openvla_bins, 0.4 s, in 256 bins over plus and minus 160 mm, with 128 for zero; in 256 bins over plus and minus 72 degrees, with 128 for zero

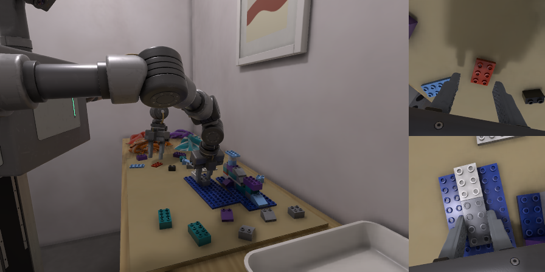R -5 157 828, -15 83 54, 91 -9 40, 31. L -229 95 1043, -9 100 2, 90 9 -43, 49. Base. Camera 361, -1 -98 -20

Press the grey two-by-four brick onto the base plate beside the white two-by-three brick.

128 119 126 128 128 128 0 130 132 126 128 128 128 115 128 128 128
